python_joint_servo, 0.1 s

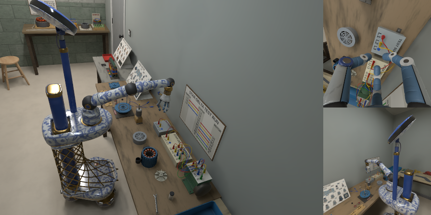R joints 25 61 48 45 -45 97 19, 629 -113 231, -18 -11 -98, 96 -22 -15, 30, tips 0 -23 147, 20 11 146, -20 11 146. Torso joints 586. Base. Camera -66 -1369 1302, 38 71 -59, 91 -40 11
arm.servo_j([0.432, 1.058, 0.841, 0.786, -0.793, 1.698, 0.340])
arm.gripper.move(0.030)
arm.move_thumb(0.000, -0.023, 0.147)
arm.move_index(0.020, 0.011, 0.146)
arm.move_middle(-0.020, 0.011, 0.146)
torso.move(0.586)
base.move(0.000, 0.000, 0.000)

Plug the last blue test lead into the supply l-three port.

arm.servo_j([0.360, 1.035, 0.903, 0.830, -0.868, 1.715, 0.173])
arm.move_thumb(0.000, -0.024, 0.147)
arm.move_middle(-0.021, 0.012, 0.147)
torso.move(0.585)
